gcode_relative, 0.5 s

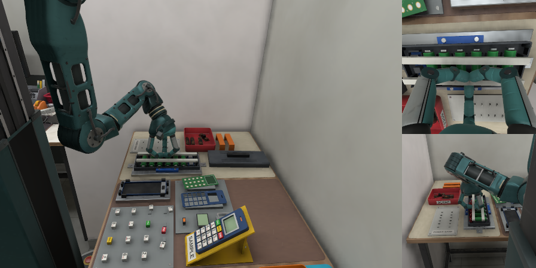R 285 146 19, 3 -12 -99, -81 57 -9, 7, tips 0 -7 135, 7 4 134, -18 10 135. Base. Camera 280 -575 496, 17 87 -46, 99 -16 5

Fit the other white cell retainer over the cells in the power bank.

G91 G1 X0.0 Y0.0 Z0.0 A0.0 B0.0 C0.0 S30.9
M100 (thumb) 0.0 -17.9 1.6
M100 (index) 12.9 7.6 1.5
M100 (middle) -11.3 6.3 0.2
